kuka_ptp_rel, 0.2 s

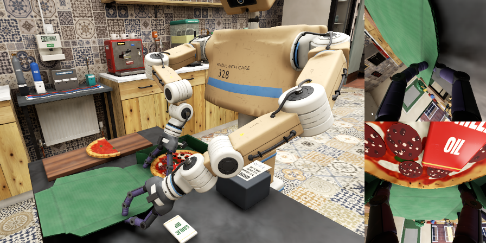R joints 83 -6 -108 81 -70 -35 87, 458 -38 16, 51 -1 -86, 1 100 0, 126, tips 0 -75 146, 0 74 146. L joints 72 21 -104 55 -9 7 52, 627 103 36, 57 -59 -57, 1 70 -71, 0, tips 0 15 144, 0 -1 144. Torso joints 547. Base. Camera 784 592 465, -55 -76 -35, -80 60 -4

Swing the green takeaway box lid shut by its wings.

L: PTP_REL {A1 1.01, A2 1.20, A3 -0.77, A4 1.51, A5 0.42, A6 1.46, A7 -2.22}
L: GRIP(0.0)
L: SET_thumb({thumb_x 0.0, thumb_y 2.7, thumb_z 1.1})
L: SET_index({index_x 0.0, index_y -4.2, index_z 3.7})
